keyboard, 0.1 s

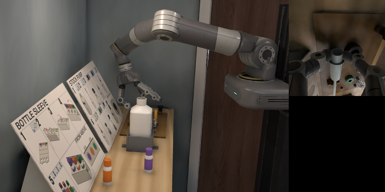R -27 522 1701, 26 95 -16, 96 -28 -8, 17, tips 0 -22 175, 30 118 162, 0 19 177, -30 119 162. Camera 575, 1 27 96, 100 -3 0

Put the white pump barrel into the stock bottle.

> r17 s1 q1 x15 index 0 -3 2 ring 0 -2 1
